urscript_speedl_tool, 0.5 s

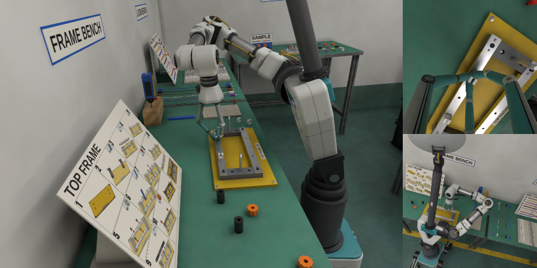R 20 476 884, 6 100 0, 100 -6 3, 3, tips 0 -5 198, 8 4 200, -9 4 200. Base. Camera 510, -3 46 89, 100 7 0

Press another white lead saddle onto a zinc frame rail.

speedl(in_tool([-0.001, -0.001, 0.002, 0.00, 0.00, 0.00]), a=5)
rq_move(255)
set_thumb([0.000, 0.000, 0.000])
set_index([0.000, 0.000, 0.000])
set_middle([0.000, 0.000, 0.000])
set_base([0.000, 0.000, 0.000])
